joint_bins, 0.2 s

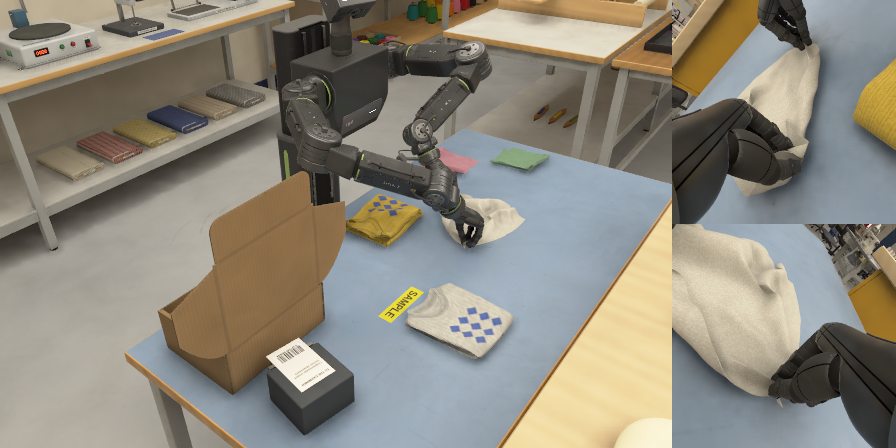R joints 92 44 -109 77 117 -41 -36, 606 -191 13, -1 0 -100, 56 83 -1, 0, tips 12 34 106, 15 44 106, 2 41 106, -10 38 102, -24 40 92. L joints 102 5 -116 108 55 -71 111, 456 -73 18, 0 1 -100, -100 9 0, 2, tips 13 -32 105, 18 -45 106, 3 -49 105, -11 -49 102, -23 -50 92. Torso joints 615. Base. Camera 1176 -1332 882, -56 63 -55, 76 64 -4

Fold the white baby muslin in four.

128 128 128 128 128 128 128 0 128 128 128 128 128 128 128 128 128 128 128 128 128 128 128 128 128 128 128 128 128 128 0 127 125 129 128 131 128 128 129 129 128 131 128 128 132 128 128 128 128 128
